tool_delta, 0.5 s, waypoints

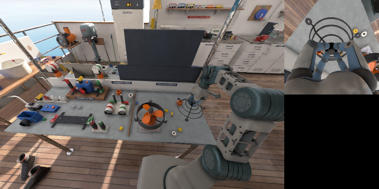R 383 542 457, -1 100 -1, -100 -1 -1, 26, tips 0 -22 157, 21 0 158, 0 23 158, -20 0 156. Base. Head 9 45. Camera 737, 0 71 71, 100 0 0

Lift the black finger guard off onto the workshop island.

R496483561501499490485t500514493i478500488m500478488r518500491 B500500500
